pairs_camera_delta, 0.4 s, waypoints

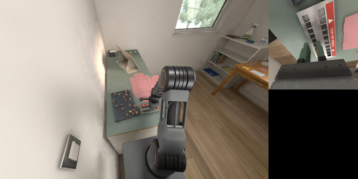R 150 158 793, -6 70 71, -8 -71 70, 21. Base. Head -11 46. Camera 746, 0 -70 -72

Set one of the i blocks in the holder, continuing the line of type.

position x=-92 y=+22 z=-19 rotation rx=-0.9 ry=+23.3 rz=+19.8 | base forward=+0 left=+0 turn_left=+0.0 | head pan=-0.1 tilt=-0.1
